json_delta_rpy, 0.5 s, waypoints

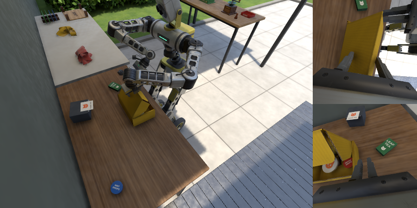R 393 0 127, 73 -11 -68, -16 -99 -1, 14. L 480 155 178, -24 -31 -92, -97 16 20, 65. Base. Camera 818 733 853, -43 -48 -77, -76 65 2

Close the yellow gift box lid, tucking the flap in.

{"right": {"position": {"x": 7.4, "y": -8.1, "z": 2.7}, "rotation": {"roll": -0.2, "pitch": 1.4, "yaw": 1.0}, "grip": 0.49}, "left": {"position": {"x": -6.8, "y": 0.9, "z": -7.8}, "rotation": {"roll": -0.5, "pitch": -5.4, "yaw": 0.0}, "grip": 0.58}}
